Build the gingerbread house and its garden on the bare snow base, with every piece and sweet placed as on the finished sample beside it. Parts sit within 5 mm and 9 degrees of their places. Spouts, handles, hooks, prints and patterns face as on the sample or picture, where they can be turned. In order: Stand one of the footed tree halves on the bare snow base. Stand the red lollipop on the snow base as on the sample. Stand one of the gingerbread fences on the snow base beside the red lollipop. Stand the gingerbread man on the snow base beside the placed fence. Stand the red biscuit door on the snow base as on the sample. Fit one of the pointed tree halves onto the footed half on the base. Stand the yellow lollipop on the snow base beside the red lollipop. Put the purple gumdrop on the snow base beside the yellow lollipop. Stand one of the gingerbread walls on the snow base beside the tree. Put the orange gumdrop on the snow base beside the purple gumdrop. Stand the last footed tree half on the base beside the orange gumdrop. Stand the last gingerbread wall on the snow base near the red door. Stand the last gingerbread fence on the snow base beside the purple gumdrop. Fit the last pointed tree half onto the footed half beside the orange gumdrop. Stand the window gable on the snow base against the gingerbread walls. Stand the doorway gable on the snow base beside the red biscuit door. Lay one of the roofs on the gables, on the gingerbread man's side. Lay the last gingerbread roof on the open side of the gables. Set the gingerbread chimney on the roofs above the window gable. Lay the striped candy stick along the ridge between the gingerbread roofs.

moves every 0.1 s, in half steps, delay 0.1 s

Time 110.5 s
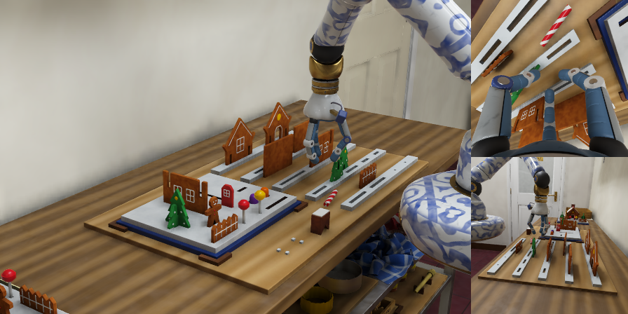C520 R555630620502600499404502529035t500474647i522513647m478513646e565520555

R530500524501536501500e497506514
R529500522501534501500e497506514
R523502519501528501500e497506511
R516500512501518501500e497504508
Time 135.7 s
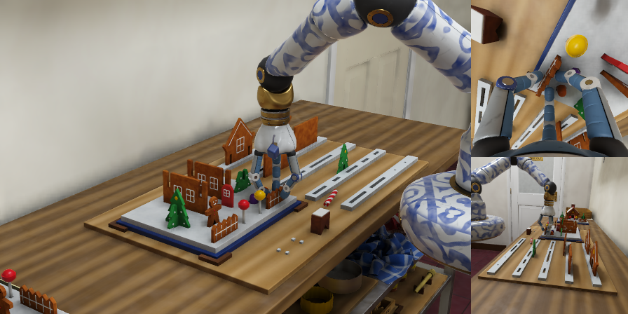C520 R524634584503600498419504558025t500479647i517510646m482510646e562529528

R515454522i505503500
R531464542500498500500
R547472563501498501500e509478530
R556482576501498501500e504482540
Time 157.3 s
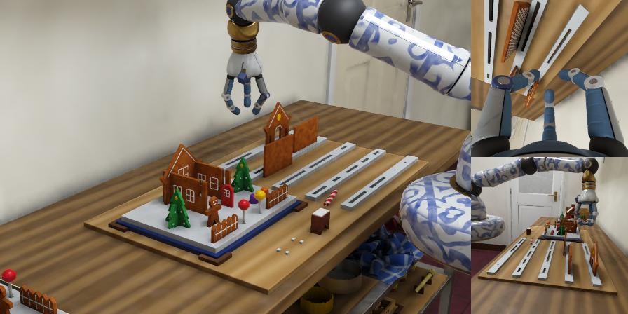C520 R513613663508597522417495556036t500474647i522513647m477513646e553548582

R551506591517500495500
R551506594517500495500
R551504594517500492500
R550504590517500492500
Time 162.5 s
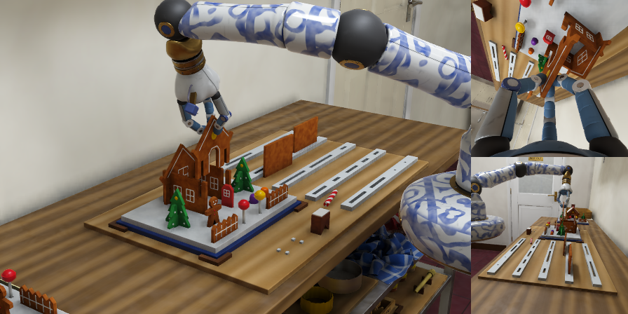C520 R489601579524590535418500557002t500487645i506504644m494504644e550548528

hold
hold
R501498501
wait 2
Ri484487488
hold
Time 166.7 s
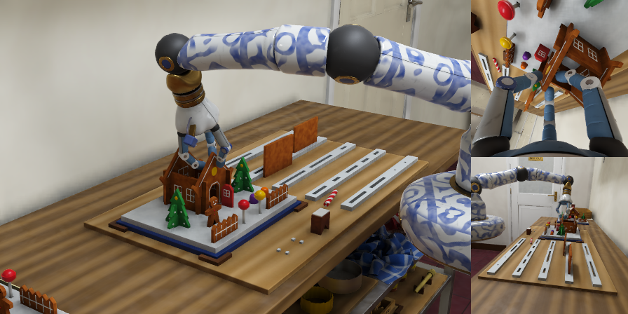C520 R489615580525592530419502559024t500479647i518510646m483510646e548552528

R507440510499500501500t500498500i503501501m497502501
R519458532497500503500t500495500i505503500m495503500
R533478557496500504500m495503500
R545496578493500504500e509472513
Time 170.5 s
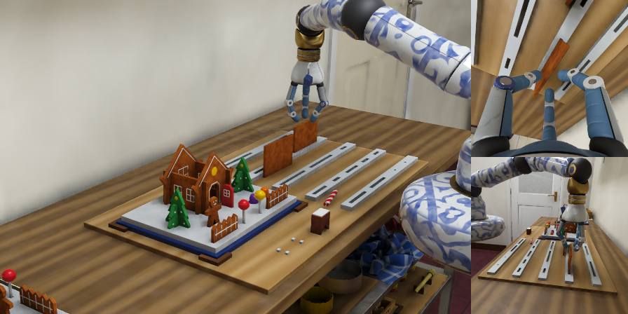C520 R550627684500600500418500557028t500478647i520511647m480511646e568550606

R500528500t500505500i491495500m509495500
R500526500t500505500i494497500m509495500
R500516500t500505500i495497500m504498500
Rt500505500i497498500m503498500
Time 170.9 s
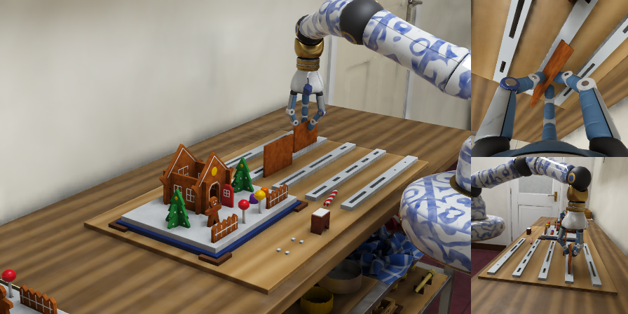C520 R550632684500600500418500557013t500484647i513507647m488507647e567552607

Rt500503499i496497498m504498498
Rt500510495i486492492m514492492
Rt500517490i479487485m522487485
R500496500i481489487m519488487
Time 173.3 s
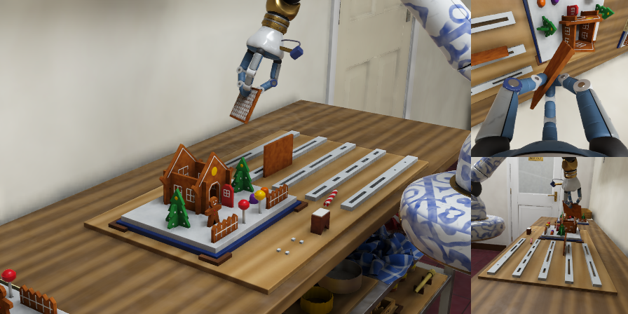C520 R507594622462589473414456475003t500487646i507505645m494505645e573516573

R448484420495466518500
R448488420495466518500
R447496421496466520500
R447502421496466520500e482512489
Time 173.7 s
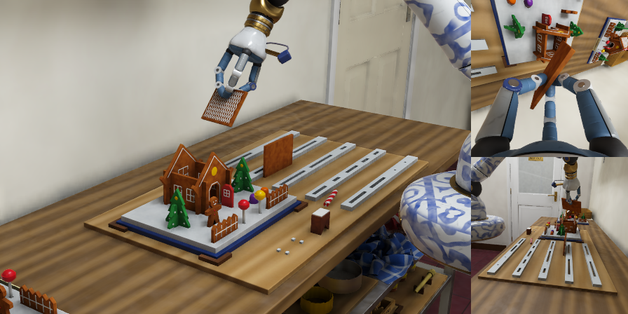C520 R495592604459582460429444457003t500487646i507505645m494505645e572516571

R447512421496468520500e475518490
R448524423495468518500
R452544430495470518500
R459562440496476517500
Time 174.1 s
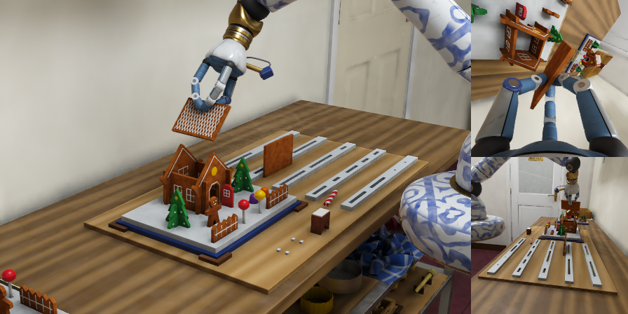C520 R482599586460575447452434443003t500487646i507505645m494505645e567521570

R472570461498484510500
R485566478500492506500
R495542491500496503500
hold
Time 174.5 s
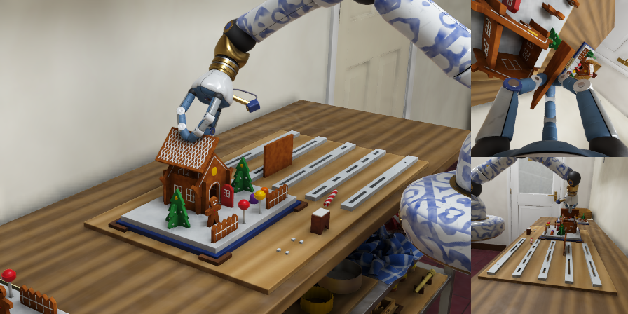C520 R479610581461573444458432440003t500487646i507505645m494505645e561527571

hold
hold
hold
hold
R503510500499500501500
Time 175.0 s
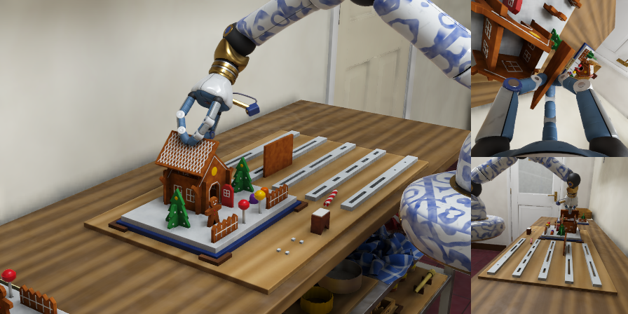C520 R479610581461573445458432440003t500487646i507505645m494505645e561527571

R504520502
R504520502499500501500
R503516500
R500514500
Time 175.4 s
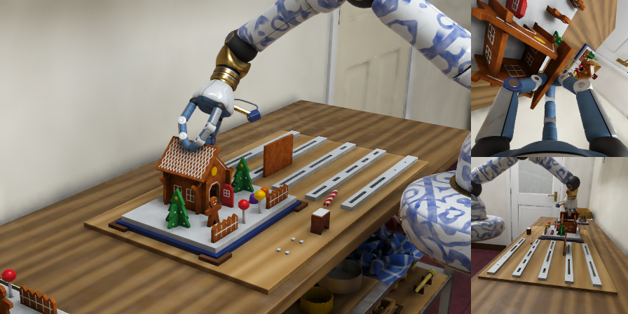C520 R480614582460572444459431441003t500487646i507505645m494505645e561529572

R500512500
R500508500
hold
hold
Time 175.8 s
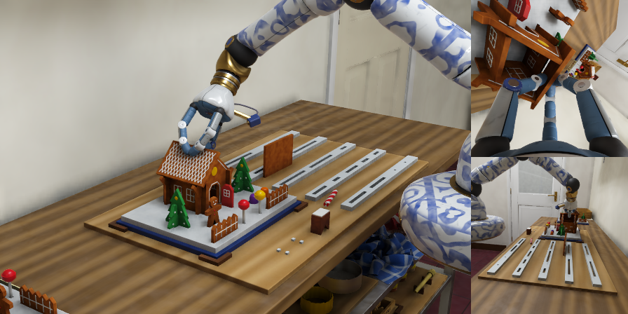C520 R480616581460572444459431441003t500487646i507505645m494505645e560530573

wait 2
Rt500508496i491494494m508494494
Rt500502499i497498499m503498499
Rt500499500i501500500m499500500
Rt500499500i501500500m499500500
Rt500498499i501500499m499500499
Rt500498499i502501499m498501499
Rt500494500i507503500m492503500
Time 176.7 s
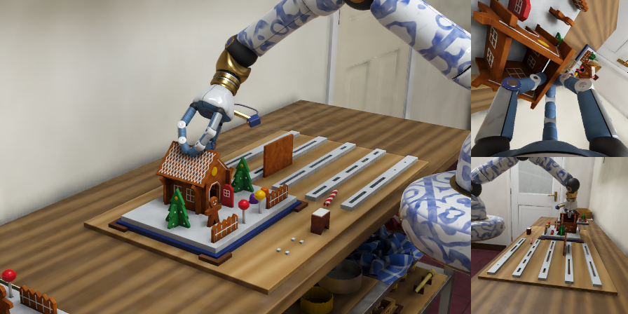C520 R480616581460572444458431441008t500485646i509507645m492507645e560530573

Ri510504501m489504501
Rt500496501i511504502m489504502
Ri505502502m495502502
Rt500496501i504502501m496502501
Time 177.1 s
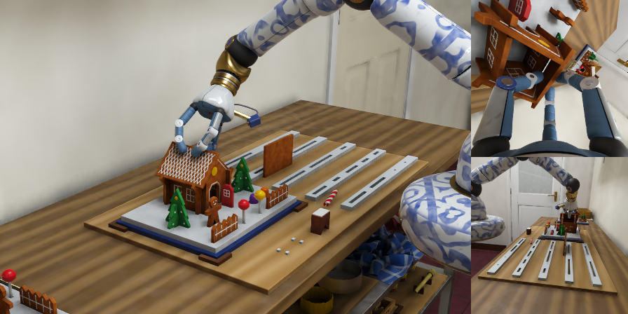C520 R480616582460572444458431441026t500480646i519511646m482511646e560530573

R499496499t500496500
R500490500
R505482506e503494494
R512476516
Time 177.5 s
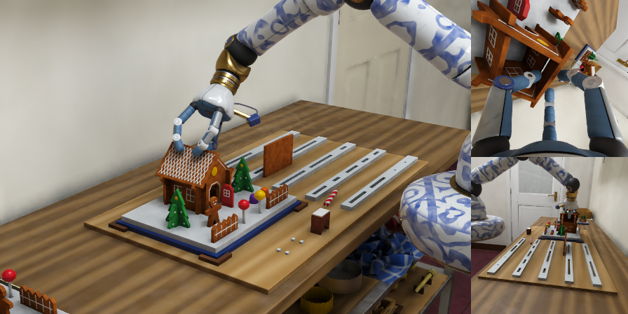C520 R480614582460572444458431441032t500476646i521512647m479512647e561529572

R519466526
R525462536499502499500t500499500i501501500m499501500
R532476544493510493500
R536496551486518485500
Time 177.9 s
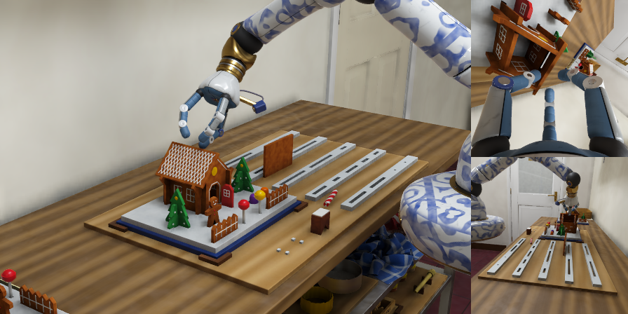C520 R486607589460572444455431443034t500475646i522513647m478513647e564526574

R542508557482522481500m499500500
R545512564481524479500
R547512566480526478500
R547510566481526477500e501518534
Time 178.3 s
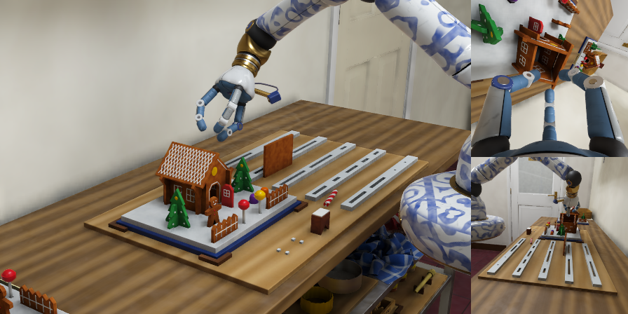C520 R494609600460571442439432460035t500475646i522513647m478513647e566528582

R548506564481526477500e503518533
R547504563481526479500
R548502564481526479500
R548502564481526477500
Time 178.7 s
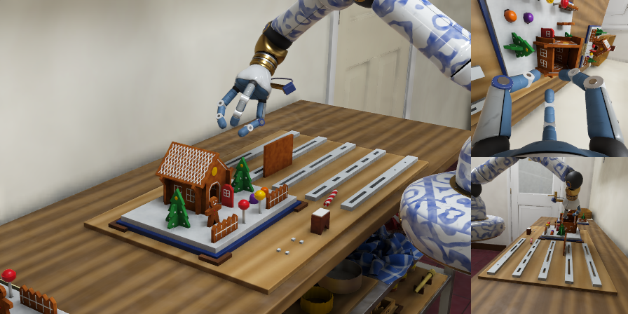C520 R504610614459568440423439483035t500475646i522513647m478513647e567531590

R547500563481524477500
R547500563481526479500
R548500564481526479500
R548498564481526479500e514528542
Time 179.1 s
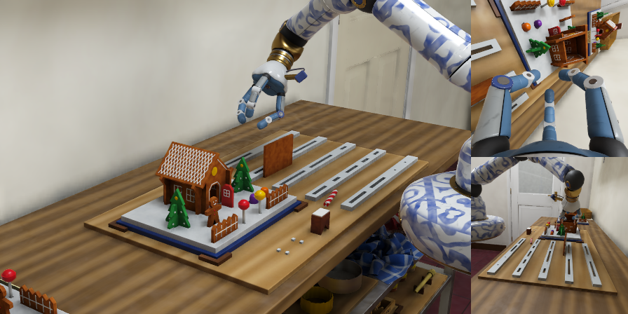C520 R515610627458566438413452508035t500475646i522513647m477513647e571536599

R547502563480526478500e514532542
R547506563481526479500e517534545
R548512564481526479500
R547518563481526479500
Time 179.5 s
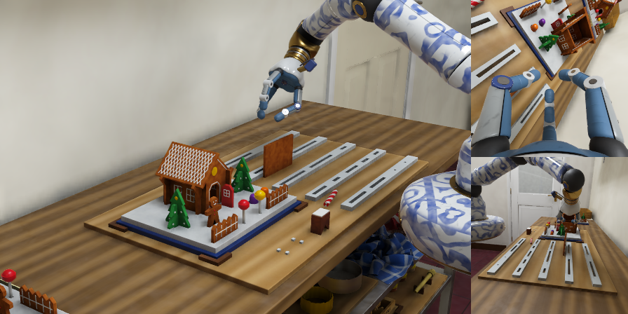C520 R525611641456564437410469531035t500475646i522513647m477513647e574543608

R546526561482524478500
R544534560482524478500
R542548557482524481500e542556551
R539558551485522484500
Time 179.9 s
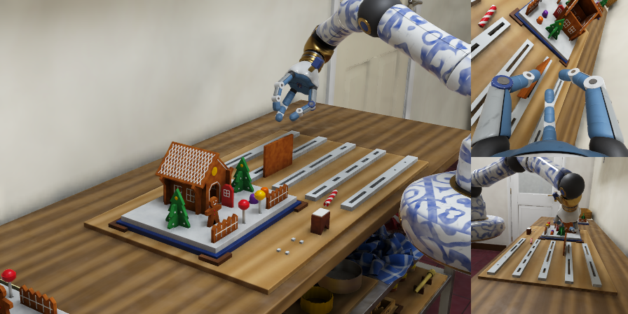C520 R535617654455563437414489550035t500475646i522513647m477513647e581554619

R531560539489516488500
R520556528492512491500
R509534513
hold
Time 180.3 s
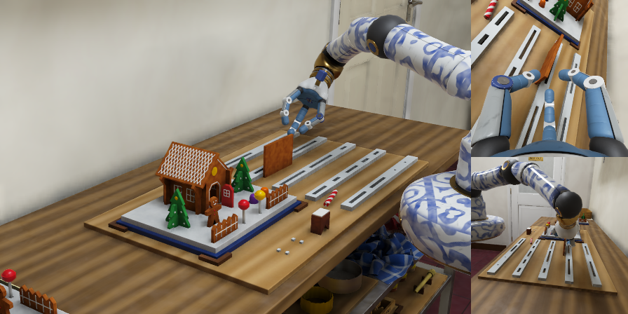C520 R541629661453561436420500560035t500475646i522513647m477513647e587566625

hold
hold
R495508494
R491516487t500502500i497498500m503499500
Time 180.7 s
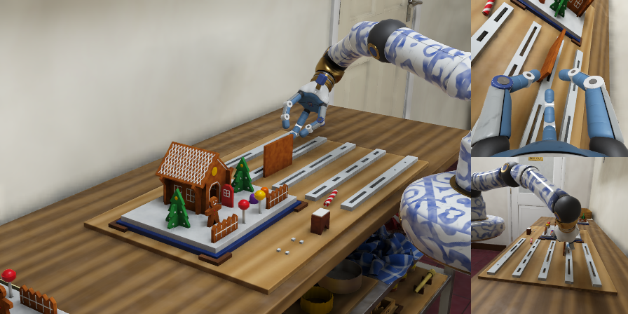C520 R541630661453561437420500560035t500475646i522513647m477513647e586565625

R488520484t500504500i496497500m505497500
R488518484500502500500t500504500
R488518484t500503499i495497498m505497498
R489518485t500509497i487493494m512493494
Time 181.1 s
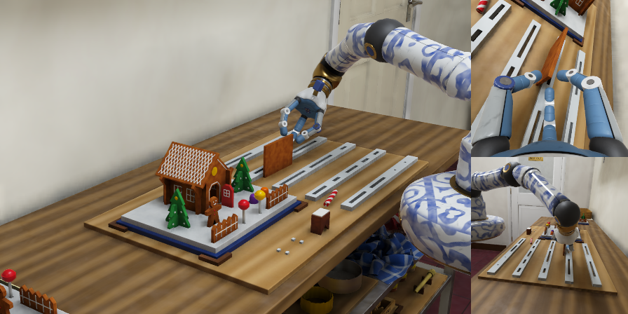C520 R538634658452561437420500561026t500478646i519511647m482510647e583564623

R492512491t500501500i497498499m503498499
Rt500504498i494497497m506496497
Rt500496502i507504503m494504503
Rt500499502i502501503m498502503
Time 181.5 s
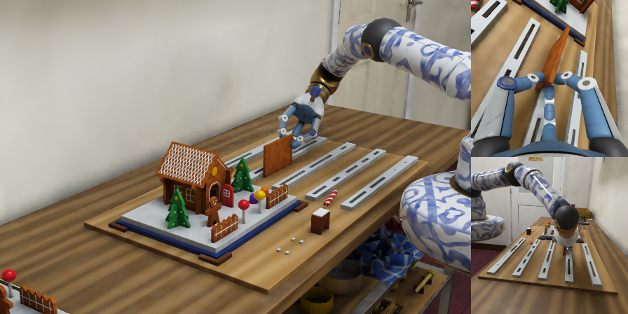C520 R537636656452561437421500561013t500483644i511507644m489506643e583564623

Rt500501502i501500503m499501503
Rt500504501
Rt500505500i496497500m504497500
Rt500505500i495498500m504497500
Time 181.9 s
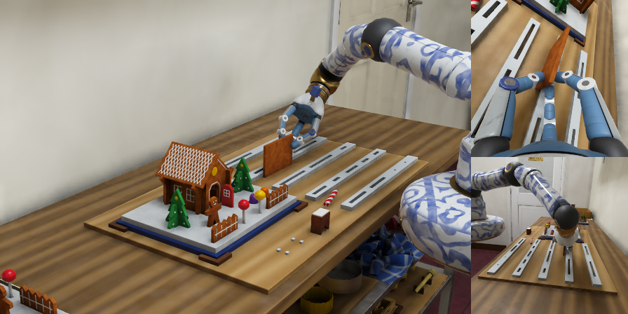C520 R537636656452561437421500561015t500484647i513507647m487508647e583564623

Rt500506500i495498500m504497500
Rt500500499i495497500m505497500
Ri494496499m501500499
Ri493495499m500500499
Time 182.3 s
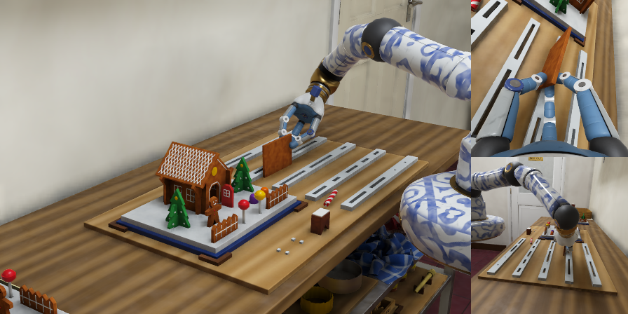C520 R537636656452561437421500561009t500485647i510506648m490506648e583564623

Rt500509497i492495494m508495495
Rt500519492i481489485m520488487
Rt500527485i472483474m529483477
R501496499t500527483i471481473m529482475
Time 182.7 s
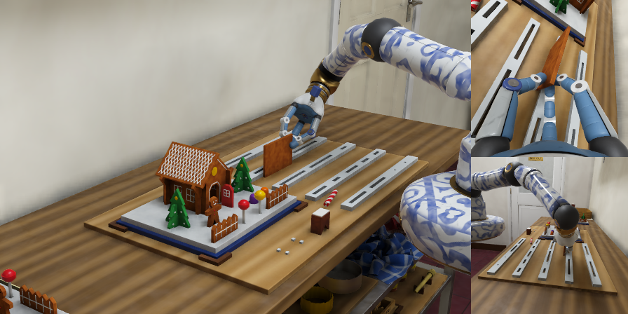C520 R537636656452561437421500561002t500488646i506505646m494505645e583564623

R500482497501500499500
R497464497m527482476
R495448491503504494500
R492438483505508490500
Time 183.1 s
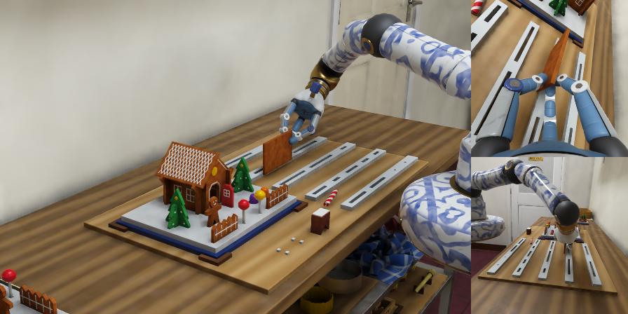C520 R537631656452562438421500561001t500488646i505505646m495505645e582558620

R486438470509512486500e471416448
R480446461511516482500e466412428
R476458454515518478500e465414418
R477466451518518475500e470420411
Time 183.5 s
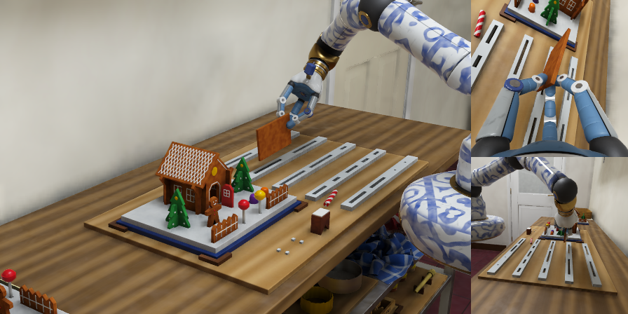C520 R533619650454572448428504569001t500488646i505505646m495505645e575539606

R475476449519520477500e474428407
R474482448522520477500
R474486448524520478500
R475486447525518480500
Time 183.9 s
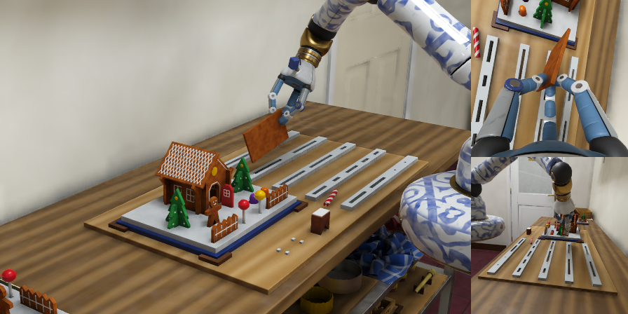C520 R528615639460586467440503580001t500488646i505505646m495505645e571525586

R475488447528518483500
R475490447530518486500
R475490447532518490500
R475490447533518494500e511472400
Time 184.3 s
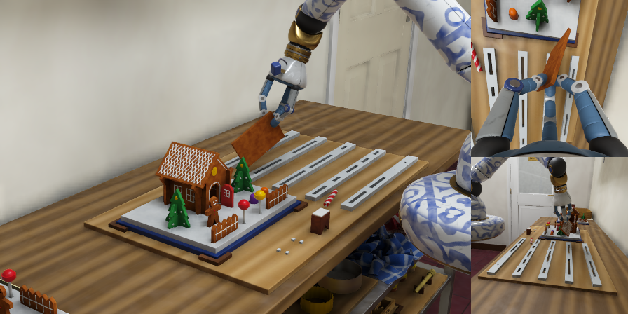C520 R523613629467594491451492587001t500488646i505505646m495505645e572516565

R475492447533518500500
R474494445532516506500
R477496448531516510500
R478498447531516515500
